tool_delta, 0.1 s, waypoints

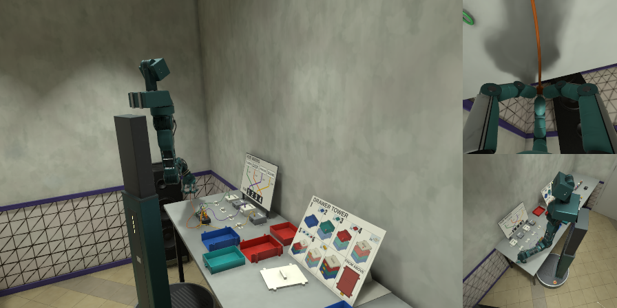R -339 765 2132, -2 96 28, -90 -14 42, 10, tips 0 -15 136, 13 7 136, -9 5 134. Base. Camera 825, -1 23 97, 100 6 0

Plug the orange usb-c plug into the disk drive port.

R480475438503487513490t500505498i495497497m502499499 B500500500
